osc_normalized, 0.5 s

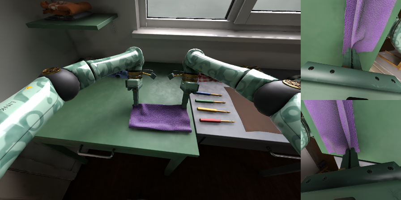R 570 -131 792, -49 5 -87, 87 1 -49, 2. L 567 108 793, -50 -3 -87, -87 3 50, 2. Base. Head 5 48. Camera 227 7 1198, 67 6 -74, 9 -100 0

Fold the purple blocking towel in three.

[0.010, -0.001, -0.002, 0.000, 0.000, 0.000, 0.68, 0.009, 0.001, -0.004, -0.013, -0.016, -0.001, 0.69, 0.000, 0.000, 0.000, 0.000, 0.000]
